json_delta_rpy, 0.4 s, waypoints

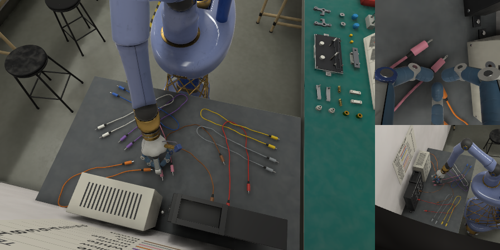R 586 44 28, 49 22 -84, 73 -63 26, 15, tips 0 -15 133, 13 8 132, -13 8 132. Base. Camera 727 165 809, -39 -7 -92, -22 98 2

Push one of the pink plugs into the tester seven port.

{"arm": {"position": {"x": 1.1, "y": 2.8, "z": -10.5}, "rotation": {"roll": 0.5, "pitch": -1.2, "yaw": -0.9}, "grip": 0.11, "thumb": {"thumb_x": 0.0, "thumb_y": -0.2, "thumb_z": 0.1}, "index": {"index_x": 0.2, "index_y": 0.1, "index_z": 0.2}, "middle": {"middle_x": -0.3, "middle_y": 0.1, "middle_z": 0.2}}, "base": {"forward": 0.1, "left": 0.0, "turn_left": 0.0}}
